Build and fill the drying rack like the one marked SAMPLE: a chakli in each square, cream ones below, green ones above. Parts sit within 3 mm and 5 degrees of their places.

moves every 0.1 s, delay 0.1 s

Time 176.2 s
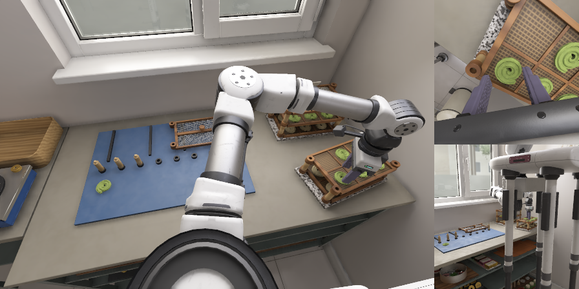C550 R600634331500600500542500591050e510566339 E490550

R457488501500503500508
R449496501500504500500
R446501500500504501500
R446504500500504501500
R446504500499504500500
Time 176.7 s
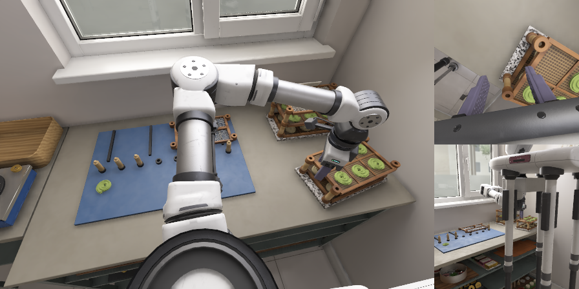C550 R575630331500600501548499588058e488561339 E490550

R445504501499503500500
R445504501500503500500
R445504500500504501500
R445504500499504501500
R446503501499504501500
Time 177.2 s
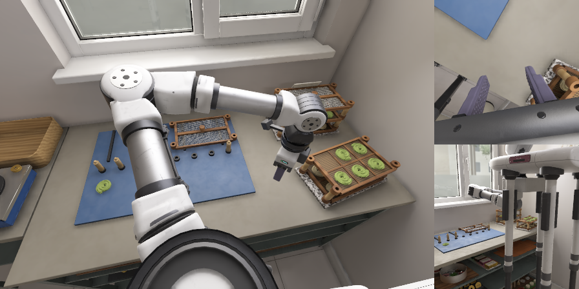C550 R546632332500600501554499584058e458561331 E490550

R446503501500503500500
R446504501500503500500
R445504500500504500500e455507459
R445504500500504501500e457507456
R446504501500503501500
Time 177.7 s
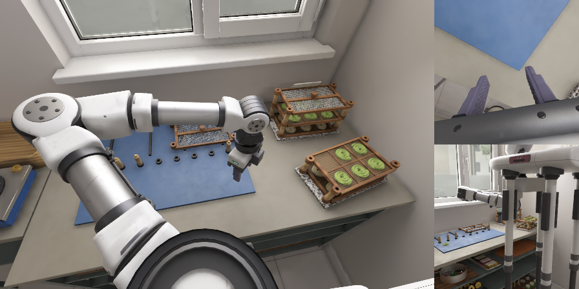C550 R516634333501600500560499580058e431563312 E490550

R446504501500503500500
R446504501500504500500
R445504501500504500500
R446503501500503501500
R446503501500503501500
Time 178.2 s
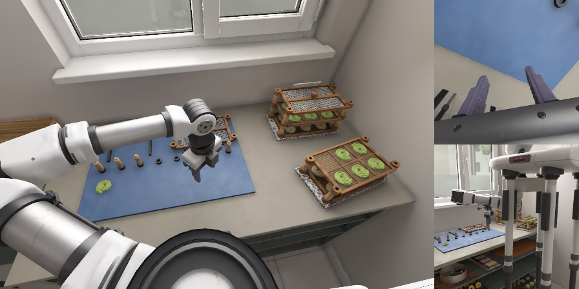C550 R487636334501600500565499576058e413566285 E490550

R445504501500504500500
R445504501500504500500
R446504501500503501500
R446504501500503501500
R445504501500504500500
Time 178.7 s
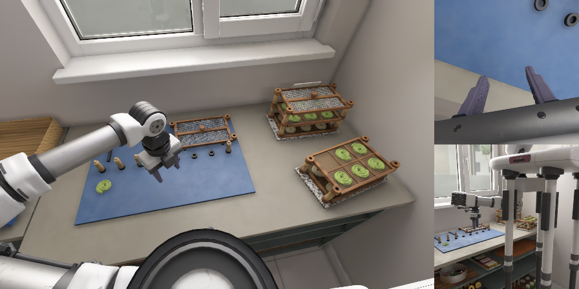C550 R458638334500600500570500572058e407568261 E490550

R445503501500504500500
R446503500500504501500
R446504500500504501500
R445504501500503500500
R445504501500503500500
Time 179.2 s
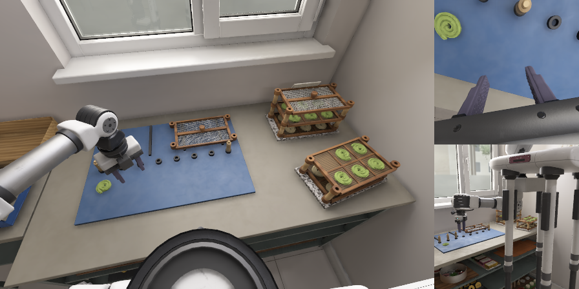C550 R428640335500600500575500566058e406570248 E490550

R446505501500504501500
R449509501501504501500
R454515501501504501500
R466527500500503501500
R480535501500503501500
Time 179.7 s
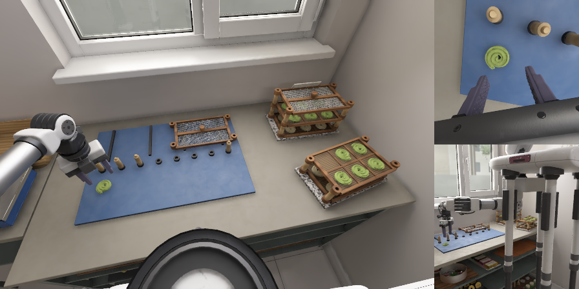C550 R402645336500600500579500561058e406574245 E490550

R491532501500503500500e499520503
R496522501
R499511500
hold
hold
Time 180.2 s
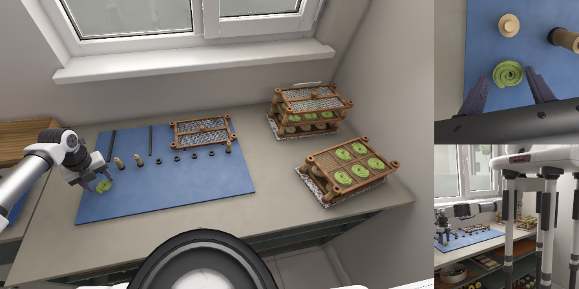C550 R398658336500600500581500559058e405582246 E490550

R501500500
R501501500
R501504499
R502507499
R502508499
R501508500
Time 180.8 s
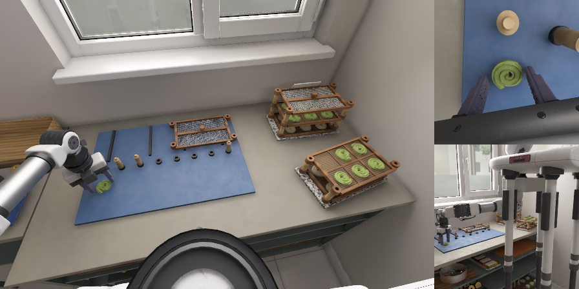C550 R398659335500600500581500559058e405582246 E490550

hold
hold
R500500500500500501487
hold
hold
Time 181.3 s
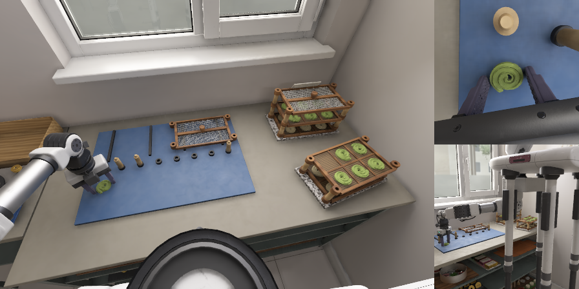C550 R398661335500600500581500559058e405583246 E490550

hold
hold
hold
hold
hold
R501491500500501500500
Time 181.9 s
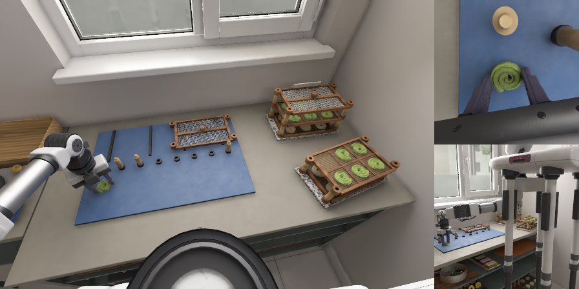C550 R398661335500600500581500559046e405583246 E490550

R504483500
R514484501500503500500
R527489502500505499500
R541492503500507499500
R550492504500508500500
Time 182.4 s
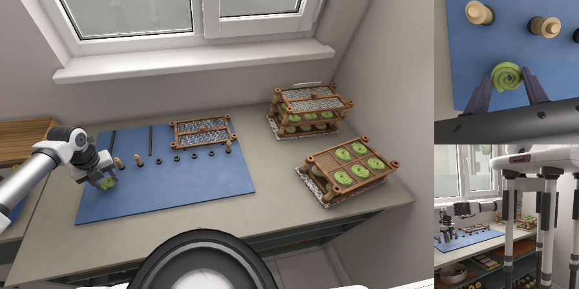C550 R407655336500600500584500554046e405580246 E490550

R554492505500508500500e500496511
R554492504500508500500e500498514
R555493504500508500500e500499517
R555493504500508499500
R554494504499508499500
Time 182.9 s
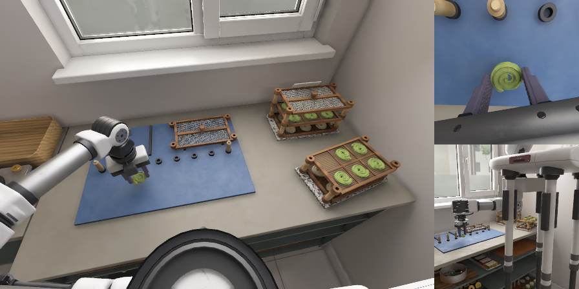C550 R436650338499600501591500541046e405577252 E490550

R553493504500508500500
R554494504500508500500
R554493504500508499500
R554493504500509499500
R554493504500509500500e510501541
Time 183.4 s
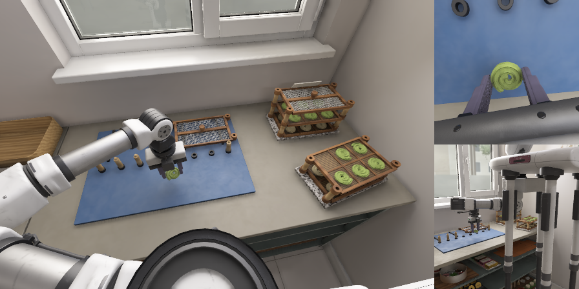C550 R465647340500600500596500527046e407575268 E490550

R554493504500508500500e513502544
R554494504500508499500
R554494504500508499500
R555494504500508500500
R554493505500508500500
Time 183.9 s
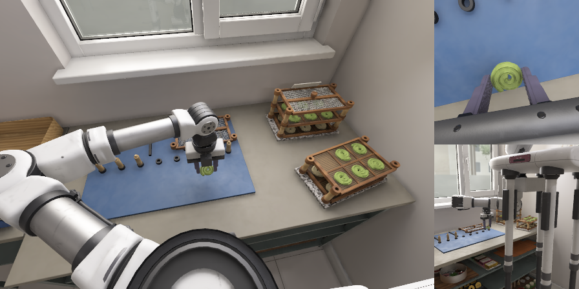C550 R494644341500600500599500512046e415576291 E490550

R554493505500508500500
R554493504500508500500
R554493504500508499500
R554493505500508499500
R554493505500508500500e543502536
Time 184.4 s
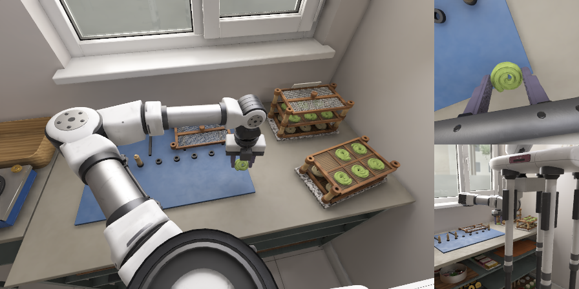C550 R523640343500600500600500497046e433574316 E490550

R554493504500509500500
R554494504500508500500
R554493504500508500500
R554493504500508499500
R554494504501508499500
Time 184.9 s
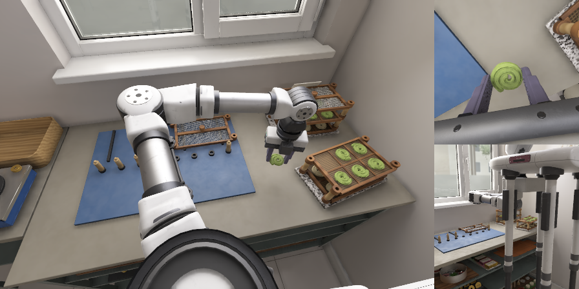C550 R552636345499600500598501481046e459573333 E490550

R554494504501508499500
R554496504500508500500
R554498505500508500500
R552501505500508499500
R547503504501508499500
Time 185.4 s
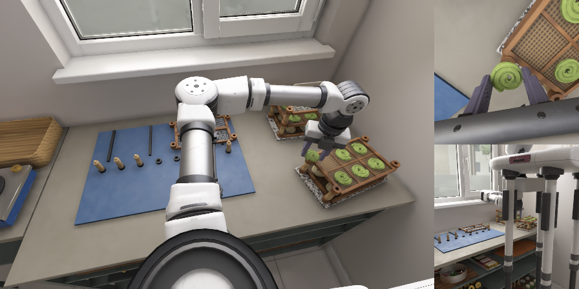C550 R581634347500600500594500467046e488573340 E490550

R535504503501506500500
R523504502500504500500
R510503501500502499500
hold
R500500500
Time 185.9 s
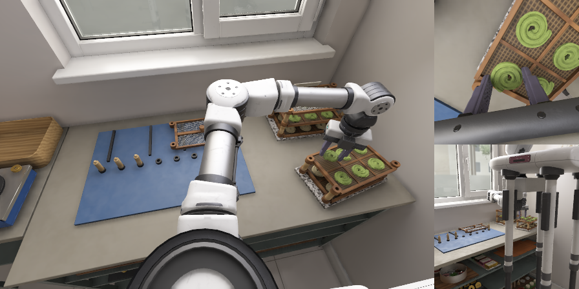C550 R595636348500600500591500459046e504574341 E490550

hold
R500502500
R499509500
R499516500
R500517501
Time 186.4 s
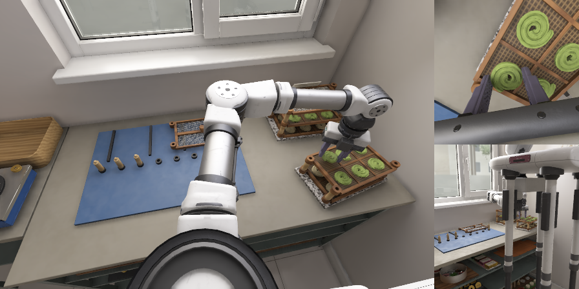C550 R595638348500600500591500459046e504575341 E490550

R500513500
R500507500
hold
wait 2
R500500500500500500505
hold
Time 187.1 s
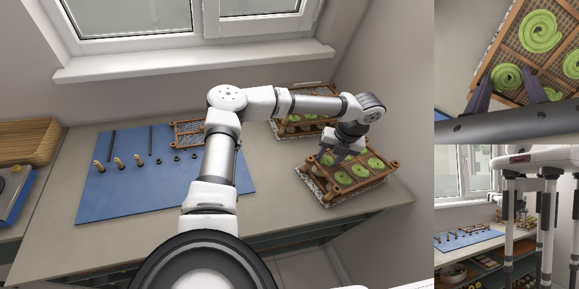C550 R595643348500600500591500459046e504578341 E490550

hold
hold
hold
hold
R500489500
R499478500501500500500
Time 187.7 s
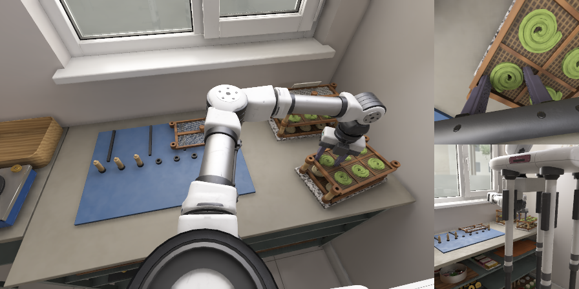C550 R595643348500600500591500459051e504578341 E490550

R493471503502500500500
R484471506502500499500
R469478510502500499500
R456488513503500499483
R449496516503500499500
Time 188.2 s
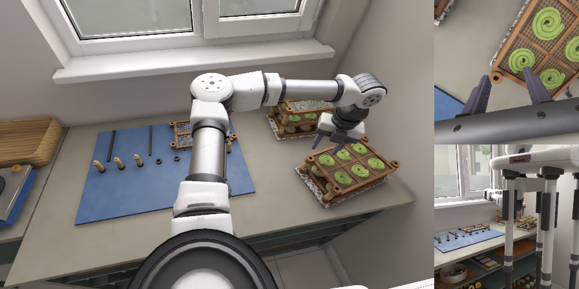C550 R585630351502600504591500459051e496571341 E490550

R447500517503500499500e446502493
R447503517503500499500
R447504517503500499500
R446505517503500499500
R446505516503500499500
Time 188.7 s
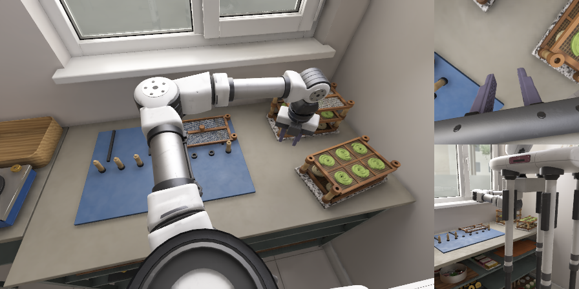C550 R557630361504599510591500459034e468570336 E490550

R447506516502500499500
R447506517502500499500
R447506517503500499500
R447507516503500499500
R452512515503500499500
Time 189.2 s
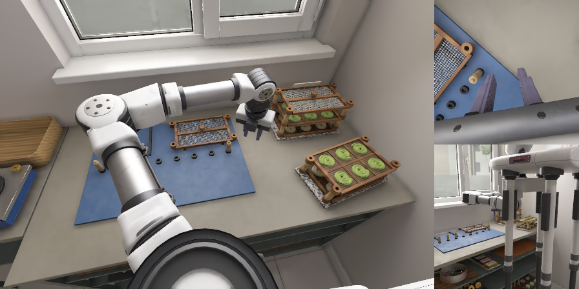C550 R529633370507599515591500459034e444572324 E490550

R459518513503500499500
R473520509503500499500e483515485
R486518505
R495511502
hold
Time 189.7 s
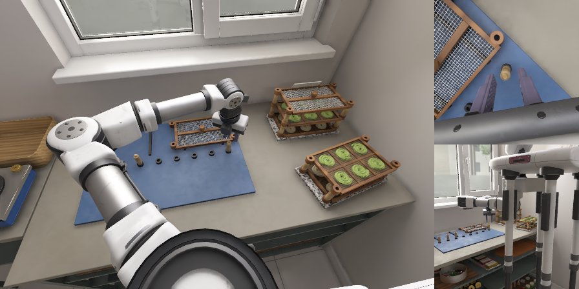C550 R513642375509598519591500459034e432579315 E490550

hold
hold
R499508501
R498517501
R498524501
R499526500
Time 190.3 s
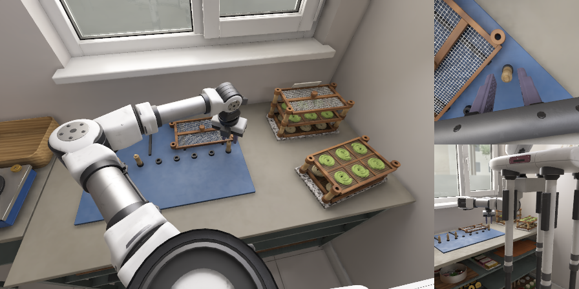C550 R512646375508598519591500459034e431581314 E490550

R500523499
R500516500
R500509500
hold
hold
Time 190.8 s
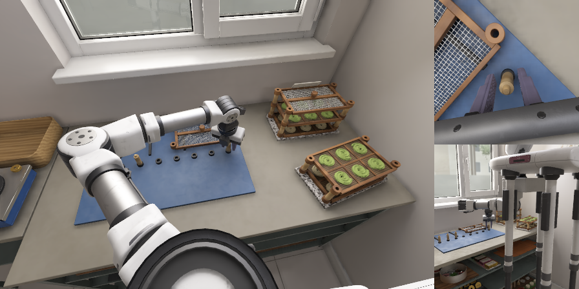C550 R512656376508598519591500459034e432585315 E490550

R500499500500500500478
hold
R500500500
hold
hold
hold
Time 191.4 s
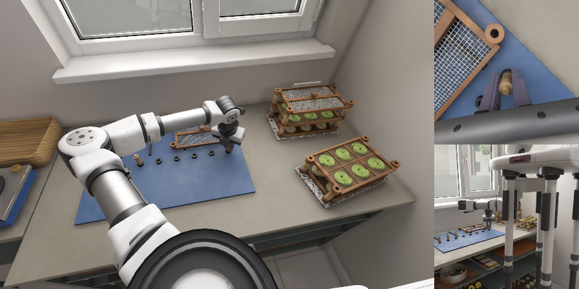C550 R512656376508598519591500459017e432585315 E490550

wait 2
R500491500
R502482500
R508480498
R516483496500501500500
R530485494500502500500e515495515
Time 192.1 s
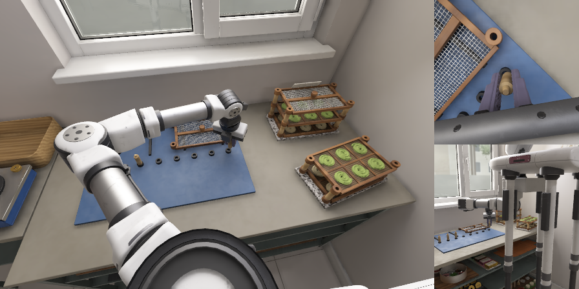C550 R514649375508598519591500459017e432582315 E490550

R542486491500503500500e523496521
R549487489500503500500e530495524
R551487489500503500500e532496524
R551489489500503500500
R551489490
